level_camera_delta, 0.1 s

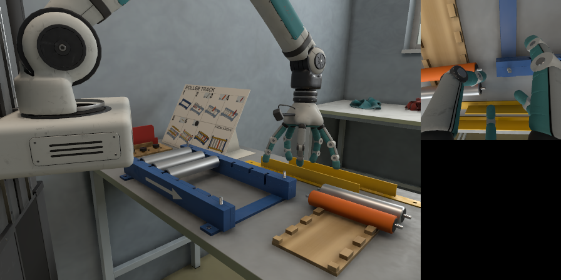R 234 259 767, -5 99 -13, 32 14 94, 72, tips 0 -26 146, 86 -28 146, 31 43 146, -31 43 146, -86 -28 146. Base. Camera 378, 0 26 97, 100 2 0

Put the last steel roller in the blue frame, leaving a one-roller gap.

R551508477497520501501t500500500i500500500m500501500r500501500l500500500
